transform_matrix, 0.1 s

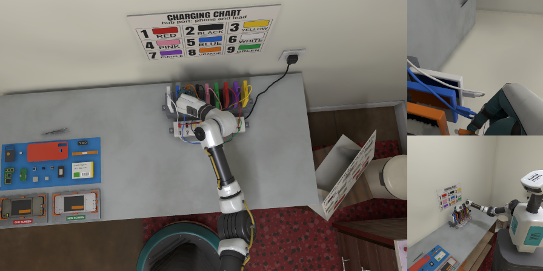R 643 -518 1023, 72 -39 -57, 51 86 5, 0, tips 16 39 125, 16 55 126, 6 45 63, -10 43 56, -22 42 51. Base. Camera 323 -385 2091, 14 -9 -99, -57 -82 -1
matrix: -0.474 0.505 0.722 0.643 0.321 0.862 -0.393 -0.518 -0.820 0.046 -0.570 1.023; gripper: 0.000; thumb: 0.016 0.039 0.125; index: 0.016 0.055 0.126; middle: 0.006 0.045 0.063; ring: -0.010 0.043 0.056; little: -0.022 0.042 0.051
base: 0.000 0.000 0.000

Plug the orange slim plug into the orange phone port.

matrix: -0.473 0.506 0.721 0.643 0.321 0.861 -0.394 -0.519 -0.821 0.045 -0.569 1.023; thumb: 0.016 0.052 0.121; index: 0.018 0.042 0.122; little: -0.021 0.041 0.052
